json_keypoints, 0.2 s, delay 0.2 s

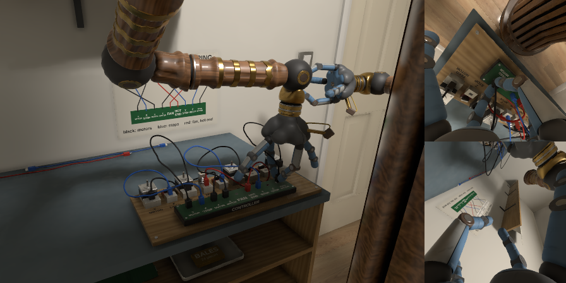R 582 -364 253, 33 94 0, 0 0 100, 24, tips 0 -21 179, 146 0 158, 0 22 179, -146 0 157. L 415 -148 43, 0 8 -100, -100 0 0, 4, tips 0 12 178, 139 0 161, -1 -12 177, -140 0 160. Base. Camera -176 386 451, 82 -44 -37, -47 -88 1
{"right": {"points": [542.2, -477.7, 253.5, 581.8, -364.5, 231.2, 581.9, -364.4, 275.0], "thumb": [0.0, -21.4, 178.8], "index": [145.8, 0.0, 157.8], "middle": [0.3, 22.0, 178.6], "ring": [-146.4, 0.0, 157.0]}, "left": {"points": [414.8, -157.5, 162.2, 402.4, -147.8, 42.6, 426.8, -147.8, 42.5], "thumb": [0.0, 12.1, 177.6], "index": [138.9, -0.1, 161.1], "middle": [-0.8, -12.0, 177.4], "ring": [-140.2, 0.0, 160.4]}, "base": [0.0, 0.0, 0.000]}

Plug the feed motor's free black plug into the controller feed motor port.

{"right": {"points": [542.8, -477.9, 253.4, 582.3, -364.7, 231.1, 582.5, -364.6, 274.8], "thumb": [0.0, -21.2, 179.1], "index": [145.7, 0.0, 157.8], "middle": [0.3, 22.0, 178.1], "ring": [-147.1, 0.0, 156.3]}, "left": {"points": [414.7, -157.1, 156.0, 404.3, -147.3, 36.5, 424.3, -147.4, 36.4], "thumb": [0.0, -18.8, 154.6], "index": [140.4, -0.1, 160.7], "middle": [-0.2, 29.9, 139.9]}, "base": [0.1, -0.1, 0.000]}
